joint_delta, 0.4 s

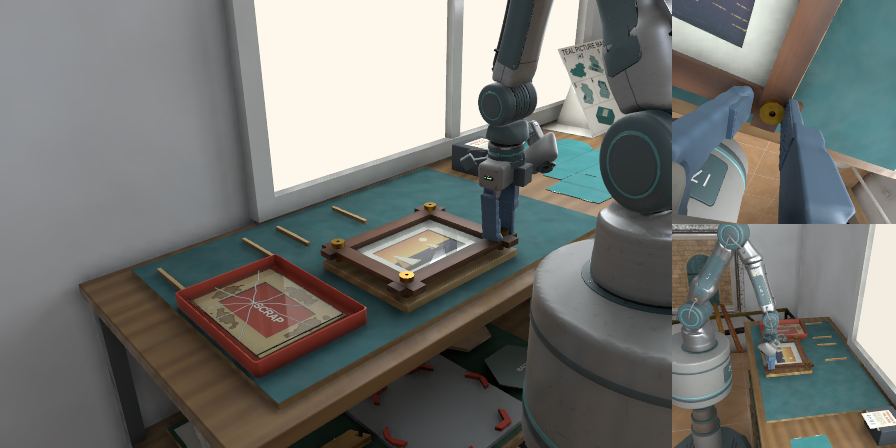R joints 7 25 139 -12 16 164, 384 -60 70, 2 -6 -100, 34 -94 6, 34. Torso joints 227. Base. Camera -416 672 557, 83 -39 -40, -45 -89 -6

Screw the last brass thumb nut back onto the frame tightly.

R503499498503503494504
